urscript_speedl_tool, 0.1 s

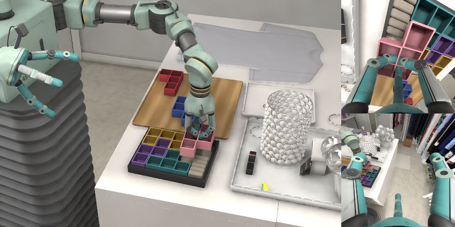R -253 619 947, 91 39 -13, -27 33 -90, 142, tips 0 -82 147, 71 41 147, -71 41 147. L 80 973 1209, -1 100 -4, -84 -3 -55, 3, tips 0 5 145, 10 -5 146, -11 -6 145. Base. Camera 1059, 0 59 80, 100 1 0

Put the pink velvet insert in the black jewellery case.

speedl(in_tool([0.000, 0.000, 0.000, 0.00, 0.00, 0.00]), a=5) # right
rq_move(0) # right
set_thumb([0.000, 0.000, 0.000]) # right
set_index([0.000, 0.000, 0.000]) # right
set_middle([0.000, 0.000, 0.000]) # right
speedl(in_tool([-0.003, -0.003, 0.017, 0.00, 0.00, 0.00]), a=5) # left
rq_move(255) # left
set_thumb([0.010, 0.006, 0.001]) # left
set_index([0.001, 0.012, -0.011]) # left
set_middle([0.002, -0.011, 0.006]) # left
set_base([0.000, 0.000, 0.00])
